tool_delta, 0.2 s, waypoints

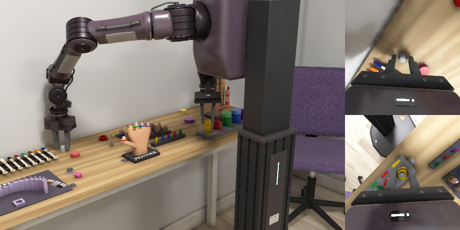R 143 533 1537, 1 98 -19, -100 0 -5, 32. L -436 581 1388, 0 100 0, 97 0 -24, 34. Base. Camera 1364, 0 31 95, 100 1 0

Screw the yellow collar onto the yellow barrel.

R499500503499500505494 L500501500 B500500500
